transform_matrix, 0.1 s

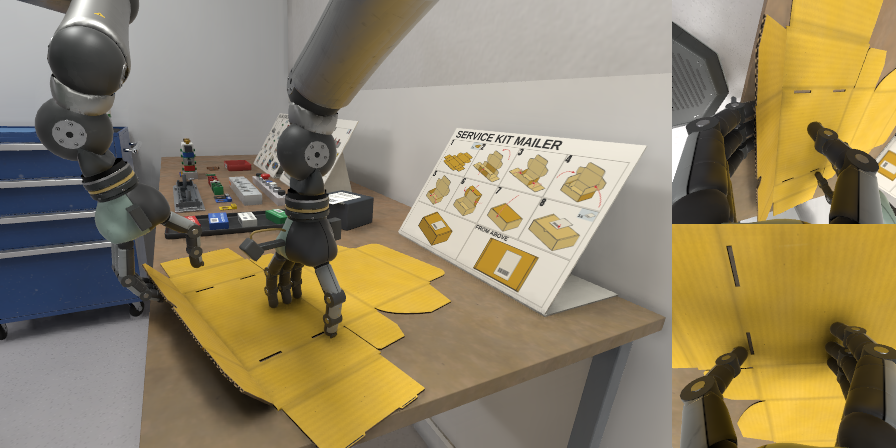R 490 -144 20, 1 0 -100, 14 99 0, 91, tips 0 -53 145, 23 60 147, 0 56 147, -23 60 147. L 377 33 60, 38 -7 -92, 91 -14 39, 53, tips 0 37 145, 23 -33 146, 0 -34 146, -23 -34 146. Base. Camera 148 -485 310, 73 62 -31, 65 -76 3
right matrix: -0.990 0.144 0.013 0.490 0.144 0.990 0.000 -0.144 -0.013 0.002 -1.000 0.020; gripper: 0.091; thumb: 0.000 -0.053 0.145; index: 0.023 0.060 0.147; middle: 0.000 0.056 0.147; ring: -0.023 0.060 0.147
left matrix: 0.155 0.912 0.379 0.377 0.988 -0.140 -0.066 0.033 -0.007 0.385 -0.923 0.060; gripper: 0.053; thumb: 0.000 0.037 0.145; index: 0.023 -0.033 0.146; middle: 0.000 -0.034 0.146; ring: -0.023 -0.034 0.146
base: 0.000 0.000 0.000

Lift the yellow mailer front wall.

right matrix: -0.990 0.141 0.007 0.486 0.141 0.990 -0.002 -0.150 -0.008 -0.001 -1.000 0.004; gripper: 0.104; thumb: 0.000 -0.061 0.146; middle: 0.000 0.060 0.147
left matrix: 0.147 0.908 0.393 0.375 0.989 -0.133 -0.065 0.033 -0.006 0.398 -0.917 0.058; gripper: 0.051; index: 0.023 -0.031 0.146; middle: 0.000 -0.033 0.146
